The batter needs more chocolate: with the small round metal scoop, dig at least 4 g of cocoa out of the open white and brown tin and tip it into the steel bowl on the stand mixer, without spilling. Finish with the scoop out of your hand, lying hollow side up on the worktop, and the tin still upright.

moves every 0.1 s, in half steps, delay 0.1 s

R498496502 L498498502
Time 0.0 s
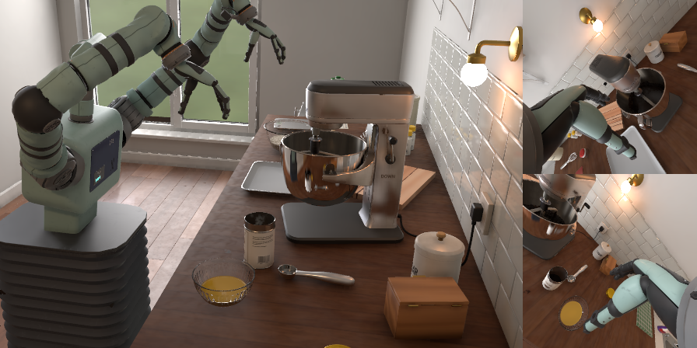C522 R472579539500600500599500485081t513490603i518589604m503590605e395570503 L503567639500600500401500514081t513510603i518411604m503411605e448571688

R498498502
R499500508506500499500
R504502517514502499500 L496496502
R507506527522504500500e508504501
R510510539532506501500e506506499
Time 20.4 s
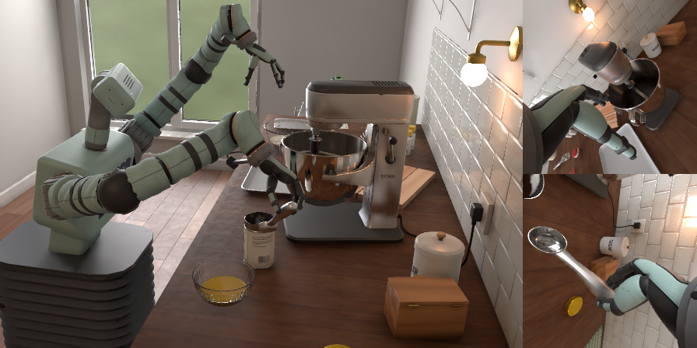C522 R518624518509574433595514528021t512522604i516555605m504556605e432611507 L503584639500600500401500514081t513510603i518411604m503411605e448586692

R477472552469510491500e515472534
R476482562469512491500e520472542
R476486566469512491500
R476490566469512491500
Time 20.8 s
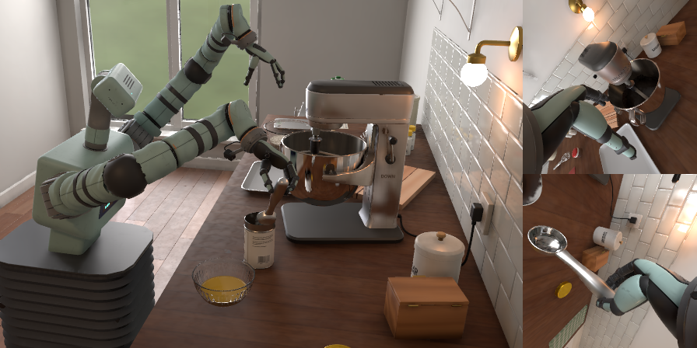C522 R513619530507555417598512517021t512522604i516555605m504556605e435605515 L503584639500600500401500514081t513510603i518411604m503411605e448586692

R478492566469512491500
R478490566469512491500
R476490564469512491500
R476490564469510491500
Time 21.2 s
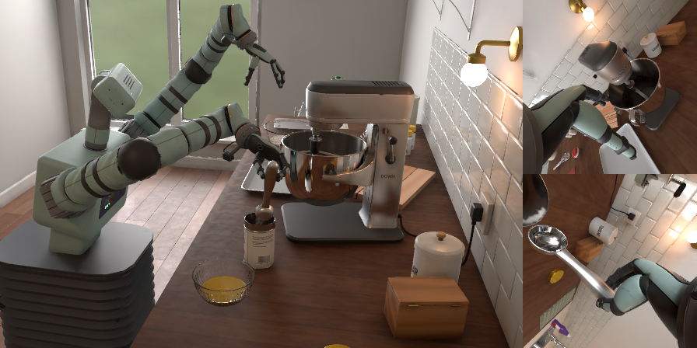C522 R508616546502530404600507504021t512522604i516555605m504556605e439599528 L503584639500600500401500514081t513510603i518411604m503411605e448586692

R478492558473510491500e507468575
R481494548477510492500e499464576
R485494535482506494500e496474560
R488492521488504497500e498486540
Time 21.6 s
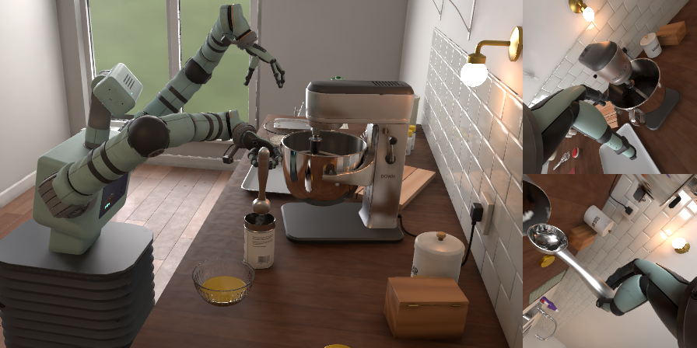C522 R505615556497512401600501497021t512522604i516555605m504556605e439591543 L503584639500600500401500514081t513510603i518411604m503411605e448585692

R493494509
hold
R496500498t505534484i500475489m499487495
hold
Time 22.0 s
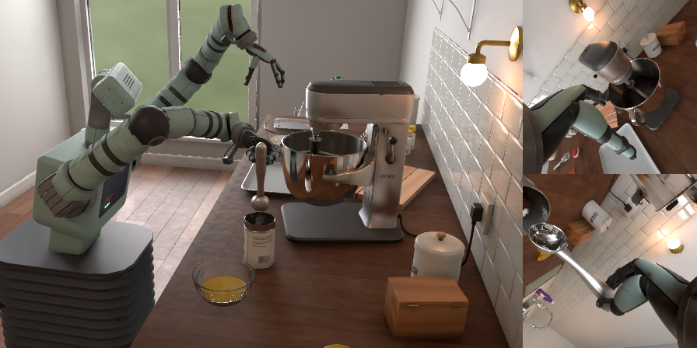C522 R504614558496509400600501496021t512522604i516555605m504556605e439590546 L503584639500600500401500514081t513510603i518411604m503411605e448585692

R496498500
R496508500498502498500i497478491
R496520500496502498500e504502517
R498536500494504499500e505502529
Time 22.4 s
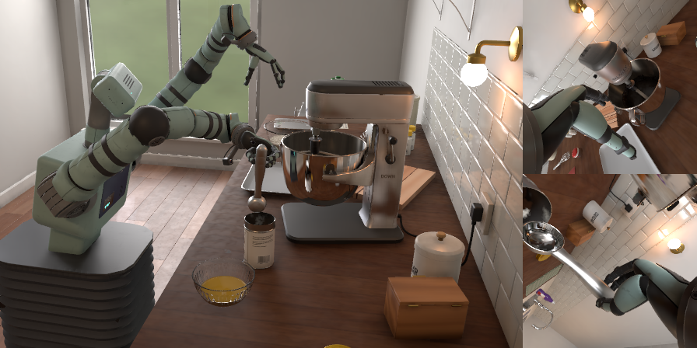C522 R504616558495508400600500495021t512522604i517555605m502556605e439589548 L503584639500600500401500514081t513510603i518411604m503411605e448585692

R496550500492506499500i502474489m501489496e513512531
R496560500492504497500i503473488
R498564500494500499500
R498564500494500499500i500475489
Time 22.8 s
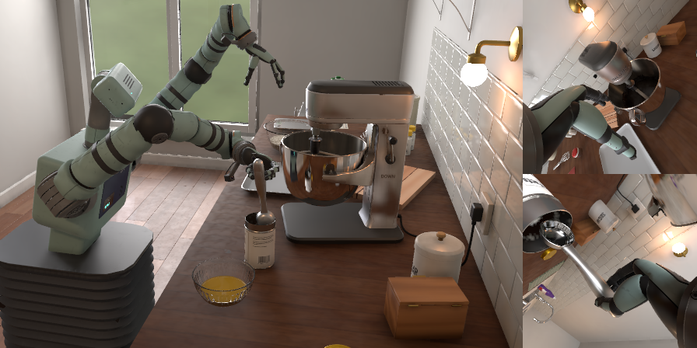C522 R504628558492502400600499492020t514522604i518555605m502555605e442592554 L503584639500600500401500514081t513510603i518411604m503411605e448586692

R496562500496500500500t502535484i498477490
R496556500498500500500
R496546500498500500500i495479491m501488495
R496538500t503535483i491482493m501486494e520530506
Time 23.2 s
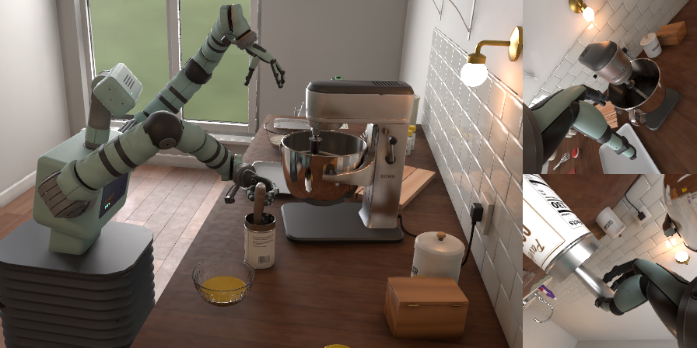C522 R504641558492498400600498492021t513522604i526553605m502557606e445597559 L503584639500600500401500514081t513510603i518411604m503411605e448586692

R496530500
R496522500506500501500t506534484i498477490
R498514500514500499500
R498506500522500498500
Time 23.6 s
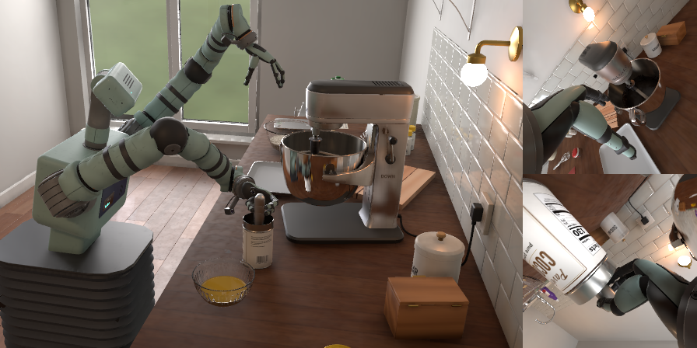C522 R504648558492501400600498492021t511523604i521555606m501557606e447600558 L503584639500600500401500514081t513510603i518411604m503411605e448585692

R496500502530500499500
R496496502532500499500i493479491m502486494
R498496500530500499500
R498496500526498499500t507535483i493478490
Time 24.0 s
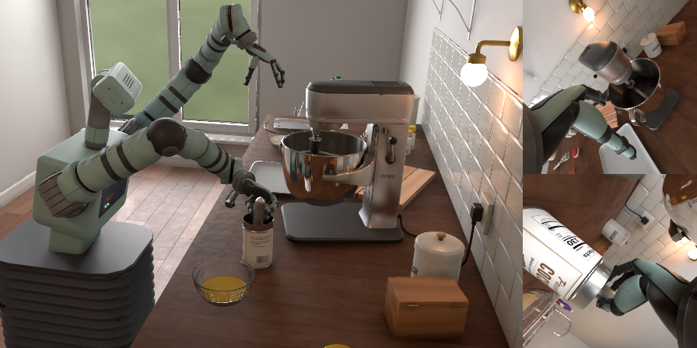C522 R504649559492525403600499492021t511522604i522554606m502557605e446598552 L503584639500600500401500514081t513510603i518411604m503411605e448585692

R498496500518498500500
R498496500508500499500
Rt509534484i498476489
hold
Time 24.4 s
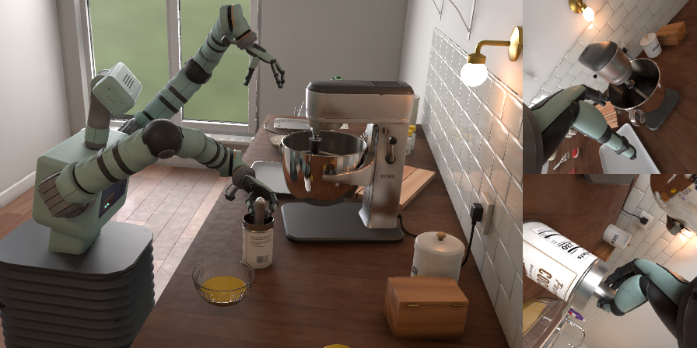C522 R504649559493533406600499492021t510523604i518555605m502557605e445598549 L503584639500600500401500514081t513510603i518411604m503411605e448585692

hold
hold
hold
hold
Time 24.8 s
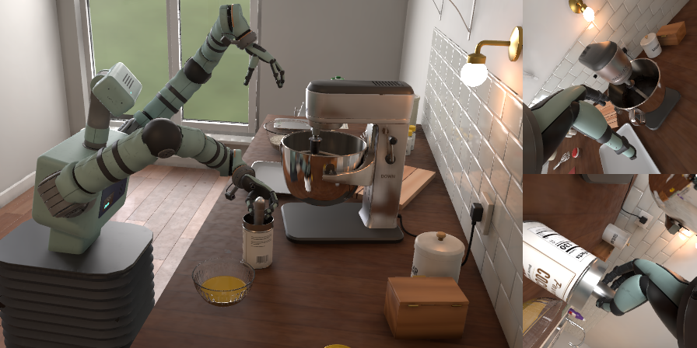C522 R504649559493533406600499492021t512522604i522554605m503556605e445598549 L503584639500600500401500514081t513510603i518411604m503411605e448585692

hold
hold
Rt508535484i494476489
hold
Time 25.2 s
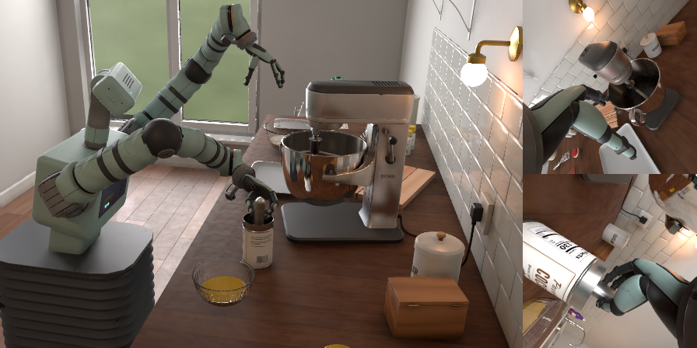C522 R504649559493532406600499492021t512522604i522554605m503556605e445598549 L503584639500600500401500514081t513510603i518411604m503411605e448585692

hold
Rt509535483
hold
hold
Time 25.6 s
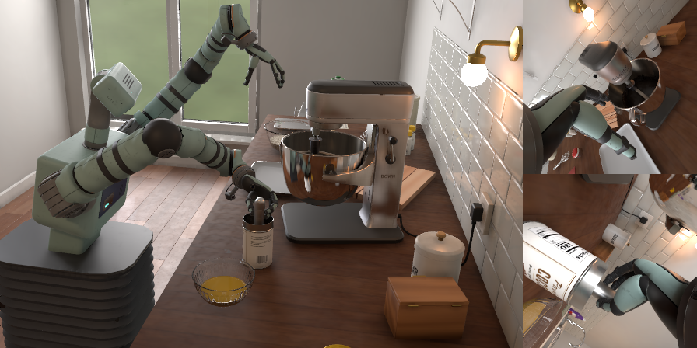C522 R504649559493533406600499492021t512522604i520555605m502556605e445598549 L503584639500600500401500514081t513510603i518411604m503411605e448585692

hold
hold
hold
hold
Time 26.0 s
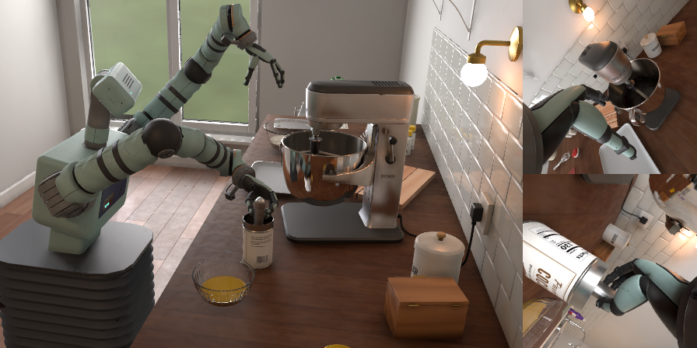C522 R504649559493533406600499492021t512522604i520555605m502556605e445598549 L503584639500600500401500514081t513510603i518411604m503411605e448585692

hold
Rt510535483i497475488
hold
hold
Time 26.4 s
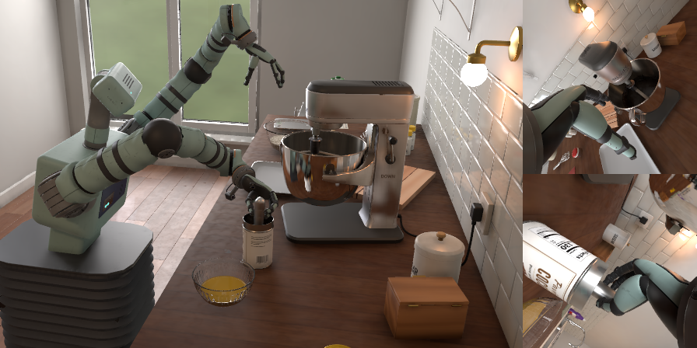C522 R504649559493533406600499492021t512522604i518555605m502556605e445598549 L503584639500600500401500514081t513510603i518411604m503411605e448585692

Ri500476489
hold
hold
hold
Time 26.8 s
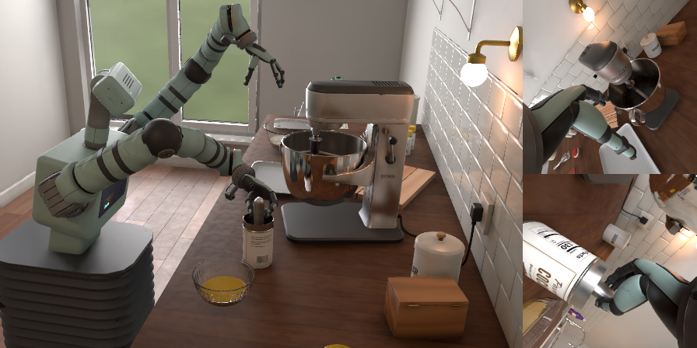C522 R504649559493533406600499492021t514522604i519555605m502555605e445598549 L503584639500600500401500514081t513510603i518411604m503411605e448585692

hold
hold
hold
Ri497475489
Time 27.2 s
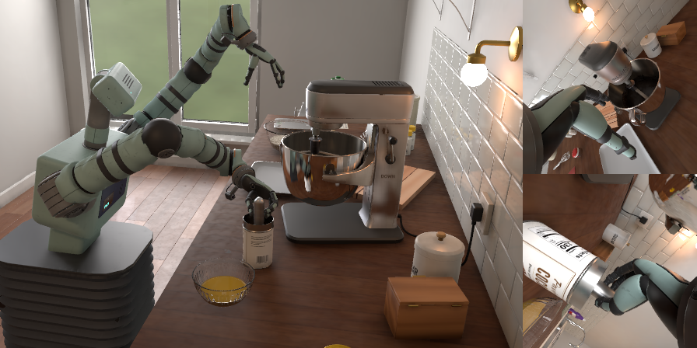C522 R504649559493533406600499492021t514522604i519555605m503555605e445598549 L503584639500600500401500514081t513510603i518411604m503411605e448585692

hold
hold
hold
hold
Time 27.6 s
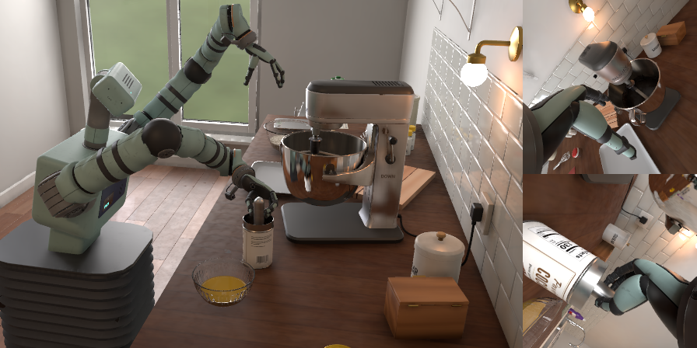C522 R504649559493533406600499492021t514522604i519555605m503555605e445598549 L503584639500600500401500514081t513510603i518411604m503411605e448585692

hold
hold
hold
hold
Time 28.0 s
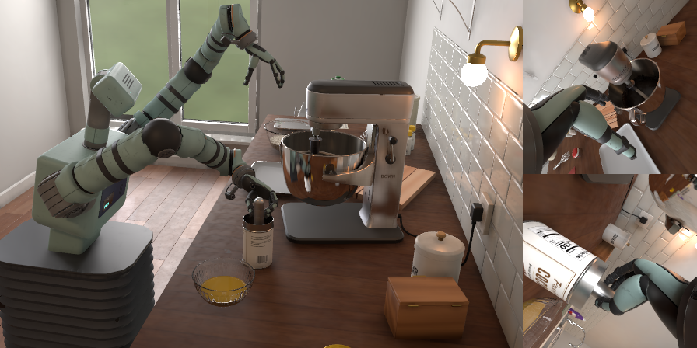C522 R504649559493533406600499492021t514522604i519555605m503555605e445598549 L503584639500600500401500514081t513510603i518411604m503411605e448585692

hold
hold
hold
hold
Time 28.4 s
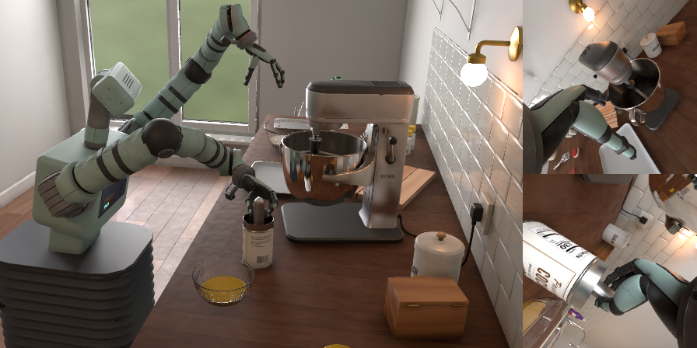C522 R504649559493533406600499492021t514522604i519555605m503555605e445598549 L503584639500600500401500514081t513510603i518411604m503411605e448585692

hold
hold
hold
R496500498508500501500
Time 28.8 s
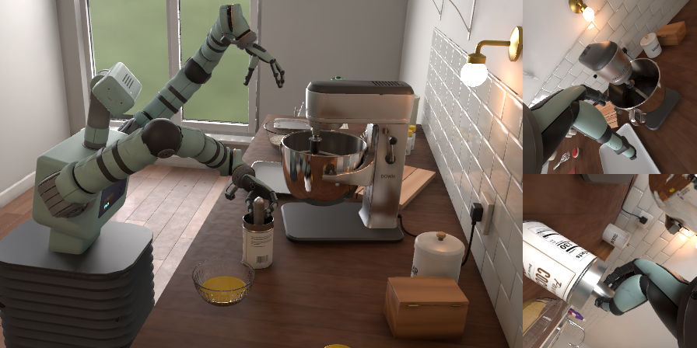C522 R504649559493533406600499492021t514522604i519555605m503555605e445598549 L503584639500600500401500514081t513510603i518411604m503411605e448585692

R494498495514500499500
R493494491518500498500
R493488487522500498500e494504457
R494480483522500500500t505536483i498474488m502488495
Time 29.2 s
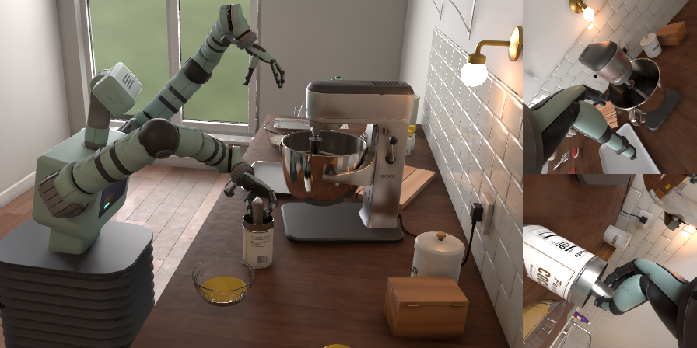C522 R503649558493543410600499493021t516522604i519555605m503555605e443597542 L503584639500600500401500514081t513510603i518411604m503411605e448586692

R496472480518502500500
R496468480512502499500
R496466480512500499500t501535483i501476489m500491496
R496466478514500497500
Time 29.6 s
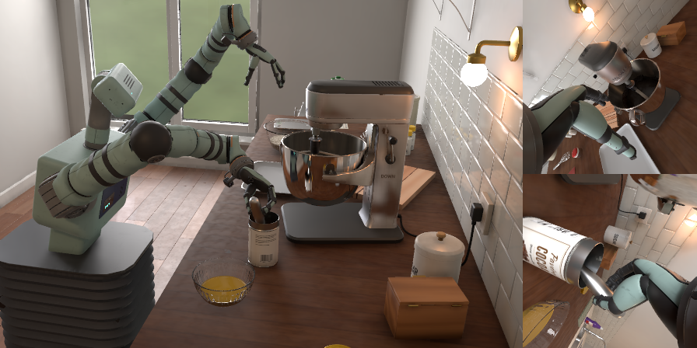C522 R502644554493554416600501492020t519522604i515555605m504553604e440595534 L503584639500600500401500514081t513510603i518411604m503411605e448585692

R497468474518500498500
R497472468524500498500t499535483
R497474464528500499500
R495478463530500499500
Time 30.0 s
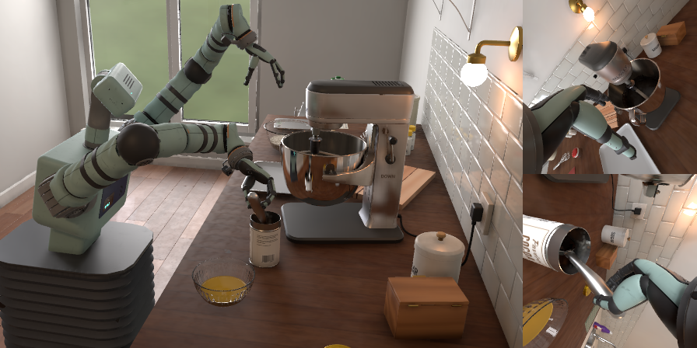C522 R502638548494567426600501492019t518522604i514555605m503553604e434595523 L503584639500600500401500514081t513510603i518411604m503411605e448585692

R495484463530500499500t498535483
R495488465532500499500
R497490468532500499500
R497494470532502499500t498535484m501490496
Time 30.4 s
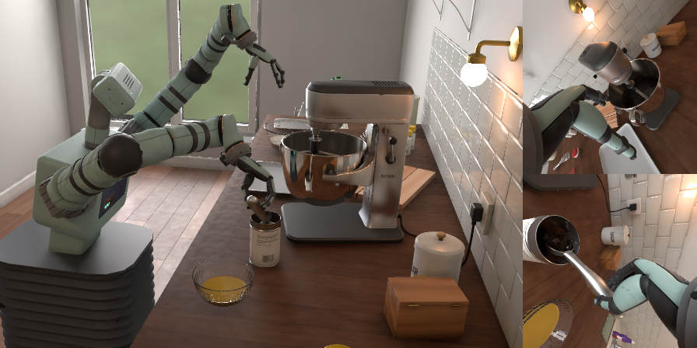C522 R502636540494583444600502493020t517522604i514555605m503554604e428599512 L503584639500600500401500514081t513510603i518411604m503411605e448585692

R497496474532502497500
R496496476532500497500
R496494478532500499500
R498494482532500499500
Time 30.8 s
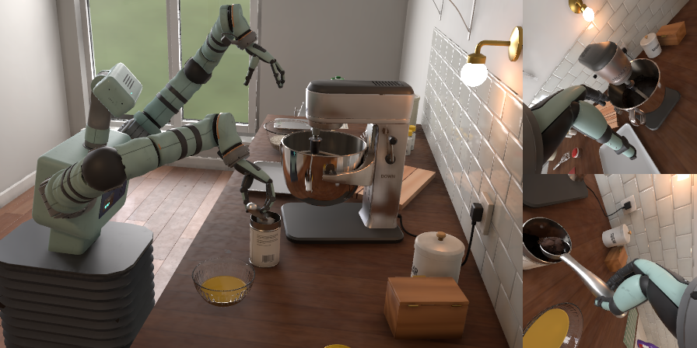C522 R502636535495595469600503493020t514522604i514555605m504554605e422603503 L503584639500600500401500514081t513510603i518411604m503411605e448585692

R497494486530500499500t500535483
R497496490524500498500
R497496494516500498500
R498496498508500499500
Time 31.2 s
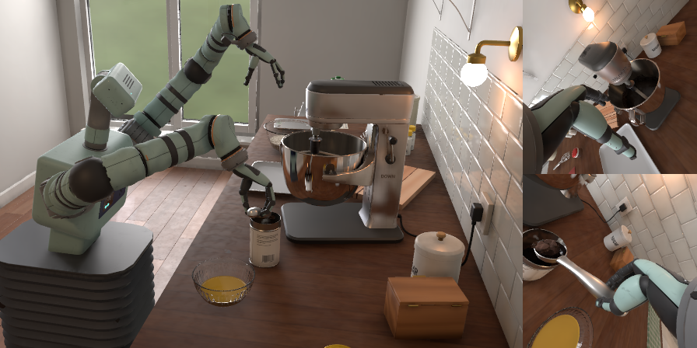C522 R502636533496599486600503493021t512522604i514555605m504555605e418606499 L503584639500600500401500514081t513510603i518411604m503411605e448586692

R498496500
R498496502
hold
hold
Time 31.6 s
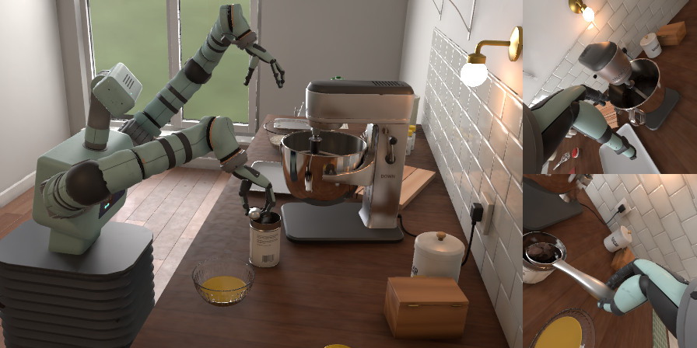C522 R502636532497599488600503493021t510522604i514555605m504555605e418606499 L503584639500600500401500514081t513510603i518411604m503411605e448585692

hold
R498498502
R498498502502500502500
hold
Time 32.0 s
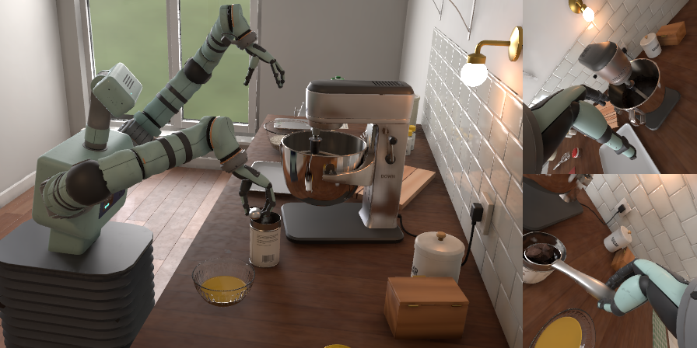C522 R502636532496599488600503493021t509522604i514555605m504556605e418606499 L503584639500600500401500514081t513510603i518411604m503411605e448585692

R498496500500500500500
hold
Rt506535484
hold
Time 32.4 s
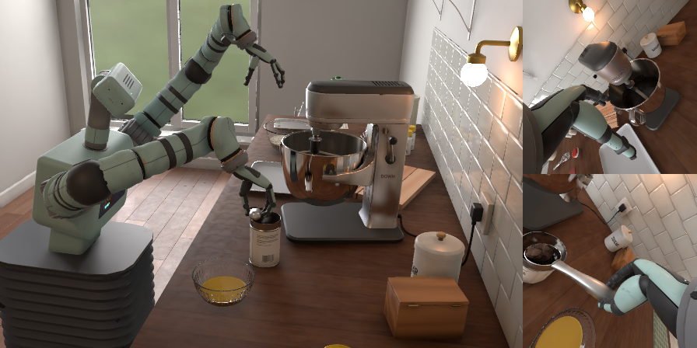C522 R502636532496599489600503493021t509522604i514555605m504556605e418606499 L503584639500600500401500514081t513510603i518411604m503411605e448585692

hold
hold
hold
hold
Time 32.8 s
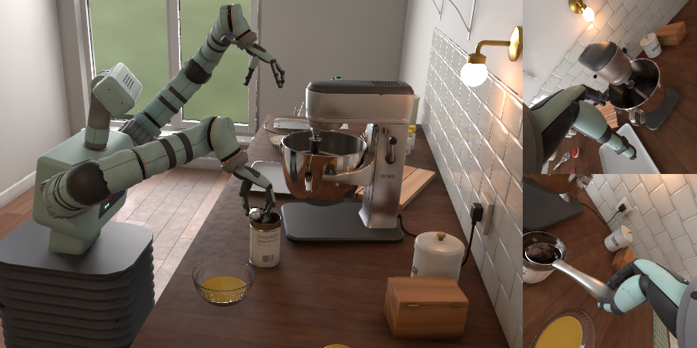C522 R502636532496599489600503493021t510522604i514555605m504556605e418606499 L503584639500600500401500514081t513510603i518411604m503411605e448585692

hold
R503494508496500500500
R509490515492500499500t507535484i502475489
R514486523488500499500
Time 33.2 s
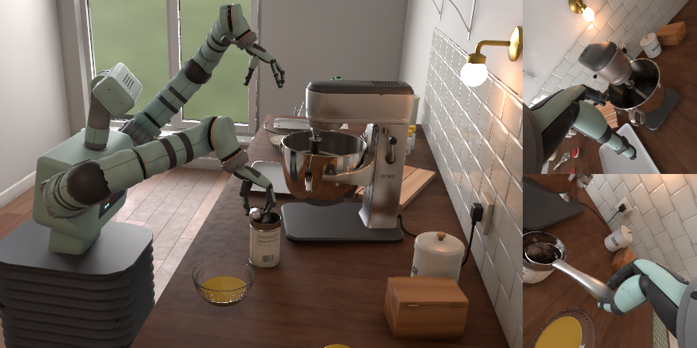C522 R503636533496599487600503493021t510522604i515555605m504556605e420605501 L503584639500600500401500514081t513510603i518411604m503411605e448585692

R517486530482500498500
R513490529476500498500
R507492529472500499500
R501496528470500499500
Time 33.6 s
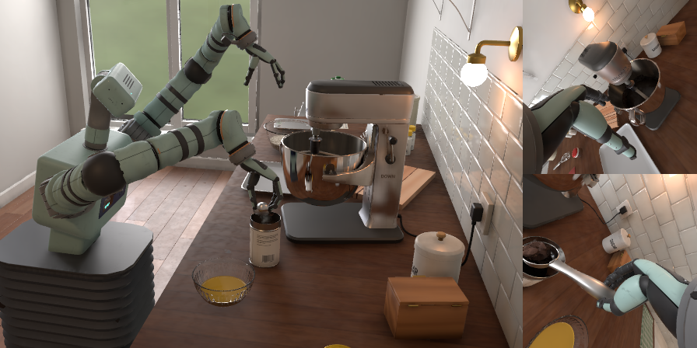C522 R506634538497596472600502493021t511522604i519554605m505556605e427602508 L503584639500600500401500514081t513510603i518411604m503411605e448585692

R499498528470500499500
R499500530470500501500
R499500532468500501500t507535483i498477489m499487495
R497500534468500501500
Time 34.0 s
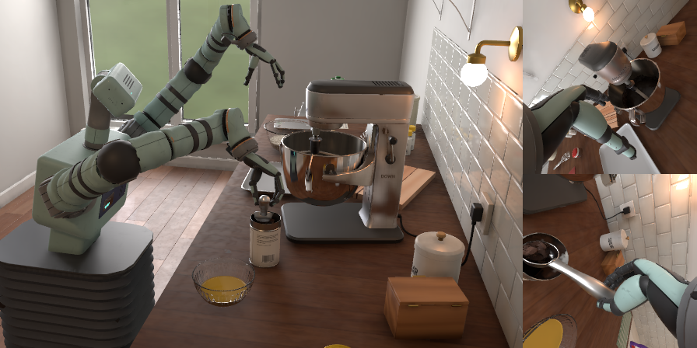C522 R507634544496586450600500493021t511522604i519554605m505556605e432598517 L503584639500600500401500514081t513510603i518411604m503411605e448585692

R497500534468500501500
R499500532468500501500
R499500530470500501500
R497502530470500501500
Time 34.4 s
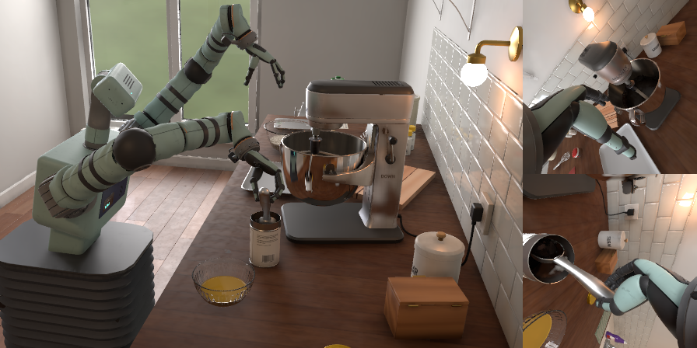C522 R507634550495571430600500493021t513522604i517555605m504555605e437596528 L503584639500600500401500514081t513510603i518411604m503411605e448585692

R497502528470500501500
R497504528468500501500
R498508526468500501500
R498512522470500501500
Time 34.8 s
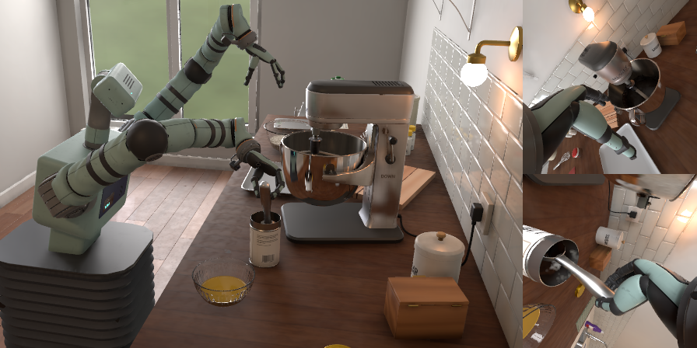C522 R507635556494552415600499493021t514522604i517555605m504555605e441595540 L503584639500600500401500514081t513510603i518411604m503411605e448585692

R498516520472500501500
R496522516476498500500
R497526512484498500500
R497528506490500499500
